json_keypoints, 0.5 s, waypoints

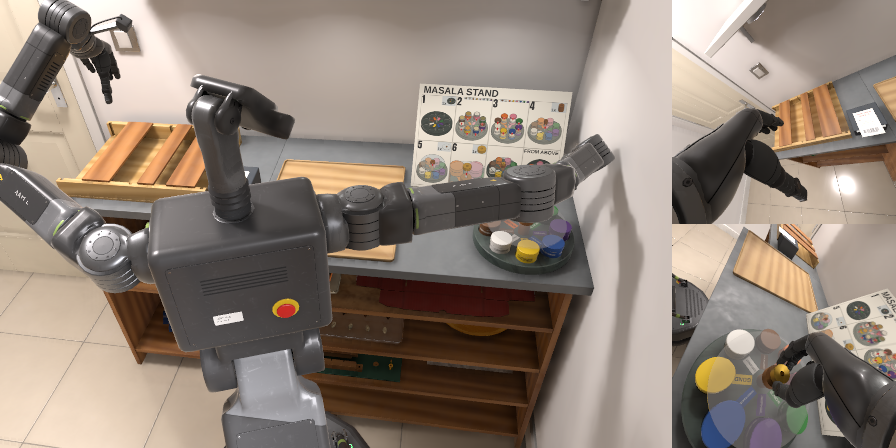R 233 -713 108, 0 0 -100, 69 73 0, 22, tips 15 30 124, 23 67 125, 6 66 125, -10 40 62, -21 40 56. L 494 241 466, 0 0 -100, -100 2 0, 96, tips 15 12 123, 21 -106 124, 4 -106 125, -13 -107 122, -28 -104 102. Base. Camera -759 -55 1053, 74 -12 -66, -20 -98 -5
{"right": {"points": [233.8, -713.3, 228.3, 218.9, -727.9, 108.3, 247.7, -697.5, 108.3], "thumb": [14.6, 29.6, 123.6], "index": [23.3, 67.1, 125.1], "middle": [5.5, 65.7, 124.8], "ring": [-9.8, 40.4, 61.9], "little": [-20.9, 39.7, 55.9]}, "left": {"points": [493.1, 241.6, 585.6, 435.6, 242.7, 465.3, 551.6, 240.3, 465.8], "thumb": [15.1, 12.0, 123.1], "index": [21.1, -105.7, 124.2], "middle": [4.0, -106.2, 125.3], "ring": [-12.5, -106.9, 121.5], "little": [-28.1, -104.4, 102.2]}, "base": [0.0, 0.0, 0.000]}

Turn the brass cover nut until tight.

{"right": {"points": [231.6, -711.8, 228.0, 217.3, -710.4, 108.1, 244.4, -712.1, 107.9], "thumb": [17.0, 46.5, 118.6], "index": [22.2, 56.9, 123.1], "middle": [6.0, 57.0, 121.9], "ring": [-9.7, 41.4, 57.4], "little": [-20.8, 40.1, 52.5]}, "left": {"points": [491.8, 241.8, 585.9, 434.5, 242.9, 465.6, 550.4, 240.6, 466.2]}, "base": [-0.1, 0.0, 0.000]}
